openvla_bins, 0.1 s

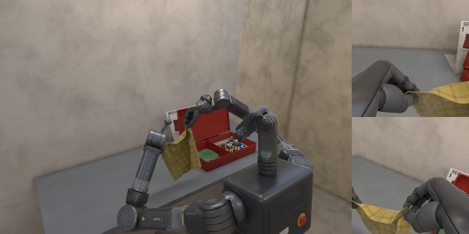R 61 45 1201, -41 90 17, -61 -40 68, 0, tips 18 44 122, 21 58 125, 4 55 125, -13 52 122, -27 54 109. L -73 160 1158, 40 54 74, 77 23 -60, 0, tips 16 -41 125, 24 -50 126, 4 -47 126, -12 -47 121, -28 -49 109. Base. Camera 782, -1 -94 -34

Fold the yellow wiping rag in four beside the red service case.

135 131 125 128 126 123 0 128 128 128 128 128 128 128 128 128 128 128 128 128 128 128 131 127 123 122 134 135 0 128 128 128 128 128 128 128 128 128 128 128 128 128 128 128 128 128 128
